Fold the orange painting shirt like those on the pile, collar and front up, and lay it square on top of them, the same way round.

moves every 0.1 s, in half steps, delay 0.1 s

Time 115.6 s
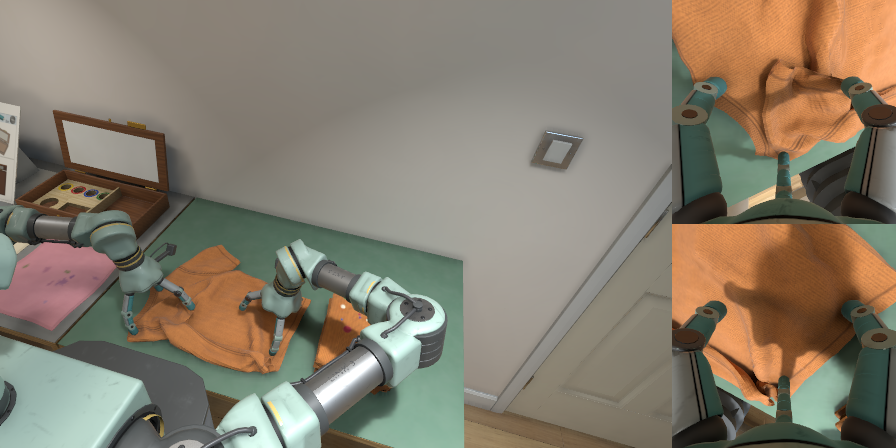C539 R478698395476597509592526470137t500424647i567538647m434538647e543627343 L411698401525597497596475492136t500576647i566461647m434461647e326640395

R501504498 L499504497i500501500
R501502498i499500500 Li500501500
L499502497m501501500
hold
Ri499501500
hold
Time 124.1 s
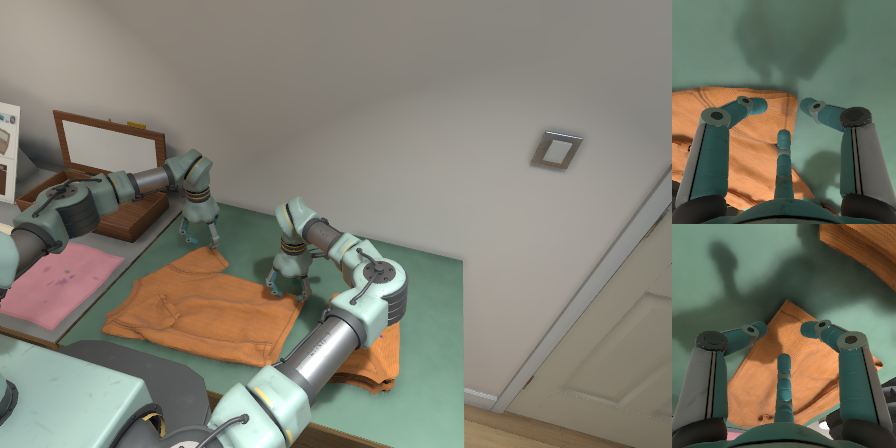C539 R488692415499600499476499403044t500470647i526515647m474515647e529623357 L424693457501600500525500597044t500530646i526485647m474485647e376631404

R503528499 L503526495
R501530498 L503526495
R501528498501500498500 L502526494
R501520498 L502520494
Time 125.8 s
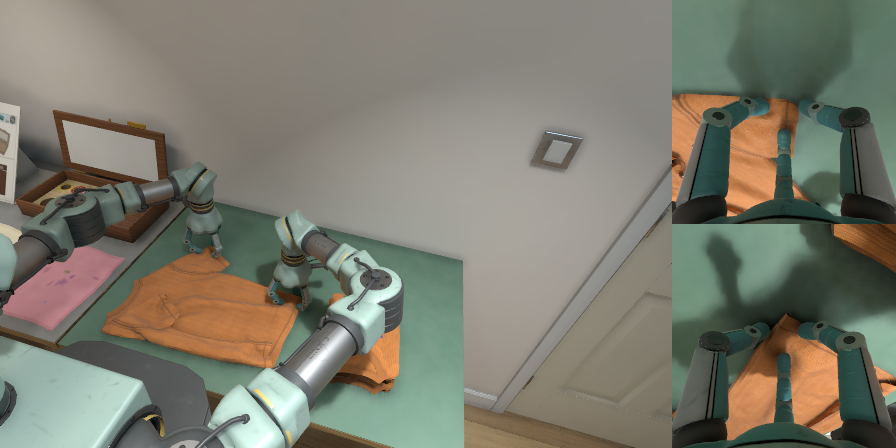C539 R489700415500600500475500403038t500473646i523513646m476513646e528628358 L425700456500600500525500597037t500527646i523487646m477487646e378635403

R496502495t500504500i497499501m503499501 L499504494t500487495i484509493m516509493
Rt500504500m502499501 L497502493t500487495i484509493m516509493
R496502495t500502501i499500502m501500502 L498500492t500490496i488507494m512507494
Rt500503501i498499501m502499501 L500500493t500494498i493504497m507504497
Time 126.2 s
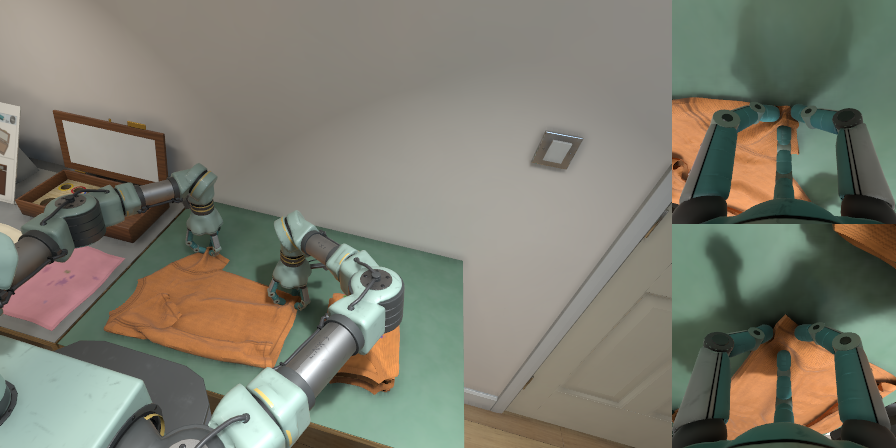C539 R489700415500600500475500403029t500478646i520511646m480511646e528628358 L425701456500600500525500597007t500515641i509495640m491495640e377636404

R497504493t500504501i497499501m503499501 L500502493t500495499i493503498m507503498
R497504493t500505501i497499501m503498501 L499504494t500495499
R497504493t500504500i497499501m504498501 L499506494t500494499i492503497m508503497
Rt500505499i497498500m504498500 L499506494t500493498i491504496m509504496
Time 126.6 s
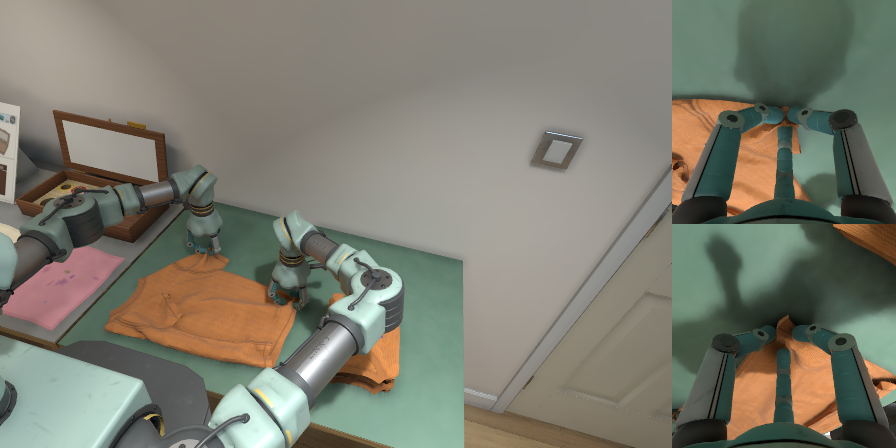C539 R488700414500600500475500403021t500483647i516509646m483509646e528628358 L425701455500600500525500597005t500513642i509496641m491496641e377636404

R499504494i496498500m505498500 L500506493
R498504496t500505499i496498500m505498500 Lt500493497m510504495
R496504495t500504500 L499506490t500492497i490505495
Rt500504500i497499500m504499500
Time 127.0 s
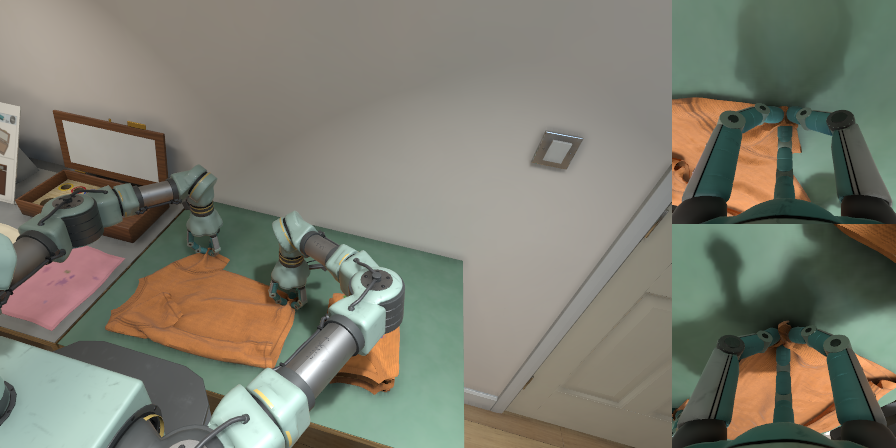C539 R488700414500600500475500403011t500488646i512507646m488506646e528628358 L425701455500600501525499597004t500512643i509496641m491496642e376636404

R497506493t500504500i496498500m504498500 L499506490m510505495
Rt500505500m504498500 Lm511505495
R499504494t500506500i500501500m505498500 L498506492i489505495
Rt500503499i497500499m503500499 L500504493t500491496m511505494
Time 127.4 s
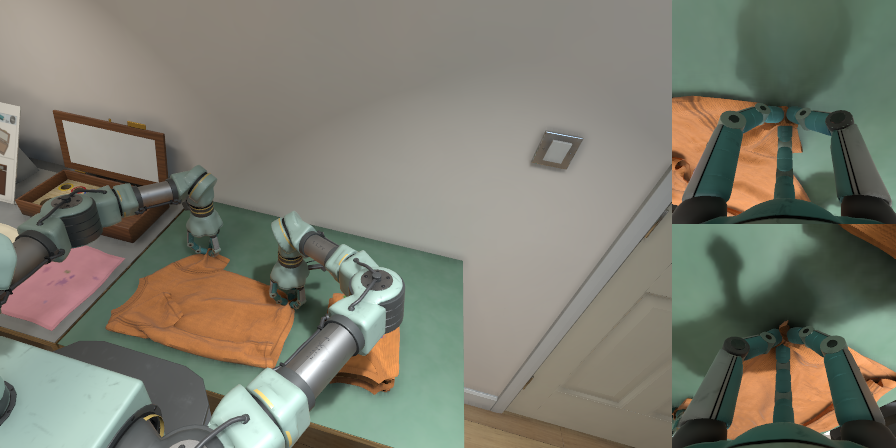C539 R487700414500600500475500403007t500490648i512506647m490505647e528628358 L425701455500600501525499597004t500512643i509496642m491496642e376636404

Rt500509495i489495495m511495494
Rt500515491i482489490m518491489 L499506494m512505494
Rt500518490i479488487m521488486 Li488505494
Rt500517490
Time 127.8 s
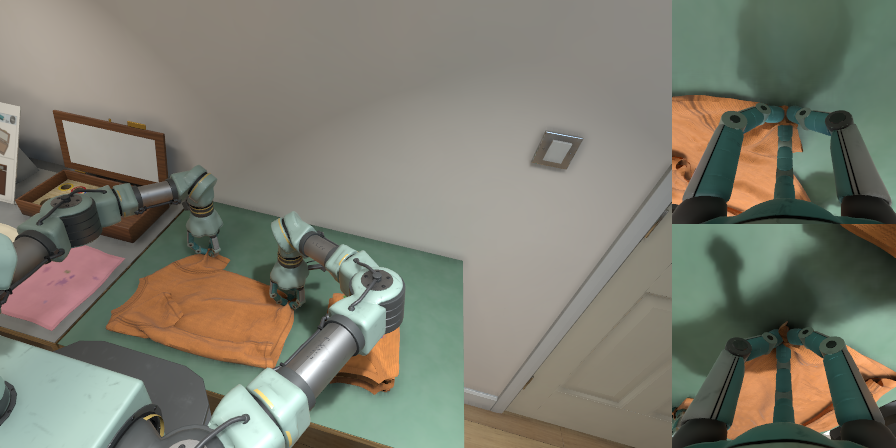C539 R487700413500600500475500403004t500491647i509506646m491505647e529628358 L425701454500600501525499597004t500512644i509497642m491497643e376636404

L499506494t500490495
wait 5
R499502497501500498500 L500500493500500500500
R499500497504500498500 L498494492503500499500
R501498496507500497500 L498488489506500499500
R499496494509500497500 L498480489508500498500
